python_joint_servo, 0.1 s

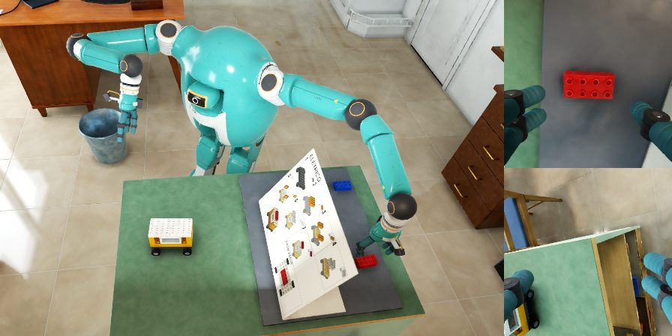R joints 81 62 -50 136 -109 92 57, 417 -125 1020, 45 13 -88, -75 -48 -45, 99, tips 0 -59 146, 12 58 147, -12 58 147. L joints 58 107 -82 53 -53 73 -87, 277 771 945, 1 0 -100, 73 -68 1, 77, tips 0 48 146, 12 -46 147, -12 -46 147. Torso joints 468. Base. Camera 1009 711 1964, -58 -32 -75, -55 83 8
right.servo_j([1.411, 1.091, -0.875, 2.375, -1.910, 1.614, 1.001])
right.gripper.move(0.099)
right.move_thumb(0.000, -0.059, 0.146)
right.move_index(0.012, 0.058, 0.147)
right.move_middle(-0.012, 0.058, 0.147)
left.servo_j([1.018, 1.867, -1.428, 0.921, -0.927, 1.282, -1.526])
left.gripper.move(0.077)
left.move_thumb(0.000, 0.048, 0.146)
left.move_index(0.012, -0.046, 0.147)
left.move_middle(-0.012, -0.046, 0.147)
torso.move(0.468)
base.move(0.000, 0.000, 0.000)

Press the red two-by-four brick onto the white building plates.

right.gripper.move(0.100)
left.servo_j([1.019, 1.865, -1.427, 0.919, -0.928, 1.284, -1.526])
left.move_middle(-0.012, -0.047, 0.147)
